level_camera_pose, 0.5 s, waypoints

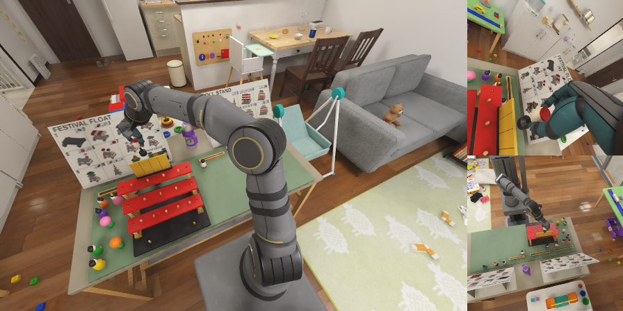R -324 408 425, 0 100 1, -92 0 39, 13, tips 13 21 104, 13 57 105, 5 37 54. Base. Camera 729, 0 74 67, 100 0 0
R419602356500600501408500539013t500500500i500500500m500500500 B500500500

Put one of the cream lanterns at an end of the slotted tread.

R404611340499600501409499542000t500507499i501493498m500500501
